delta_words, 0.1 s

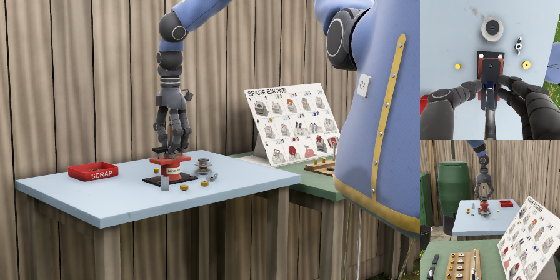R -116 410 2044, 0 100 0, 63 0 -77, 30, tips 0 -27 176, 15 26 178, -15 26 178. Base. Camera 1322, 0 19 98, 100 -1 0

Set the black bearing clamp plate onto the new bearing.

R down 4 tipaway 0 close 15t500518494i500484495m500484495
